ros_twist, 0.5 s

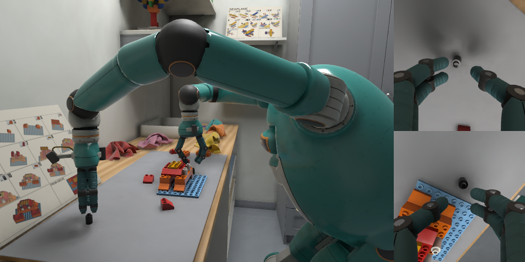R 418 -103 69, -5 -2 -100, -86 -50 5, 29, tips 0 -24 146, 12 22 147, -12 22 146. L 601 292 58, -2 6 -100, 48 -88 -6, 29, tips 0 24 146, 12 -22 146, -12 -23 147. Base. Camera 259 884 338, 14 -98 -16, -99 -14 1

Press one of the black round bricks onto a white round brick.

right_twist: {linear: {x: 0.005, y: -0.027, z: -0.021}, angular: {x: -0.01, y: 0.01, z: -0.03}}
right_gripper: {position: 0.028}
right_thumb: {thumb_x: 0.000, thumb_y: 0.000, thumb_z: 0.000}
right_index: {index_x: 0.000, index_y: 0.000, index_z: 0.000}
right_middle: {middle_x: 0.000, middle_y: 0.000, middle_z: 0.000}
left_twist: {linear: {x: 0.000, y: 0.000, z: 0.000}, angular: {x: 0.00, y: 0.00, z: 0.00}}
left_gripper: {position: 0.029}
left_thumb: {thumb_x: 0.000, thumb_y: 0.000, thumb_z: 0.000}
left_index: {index_x: 0.000, index_y: 0.000, index_z: 0.000}
left_middle: {middle_x: 0.000, middle_y: 0.000, middle_z: 0.000}
cmd_vel: {linear: {x: 0.000, y: 0.000}, angular: {z: 0.000}}
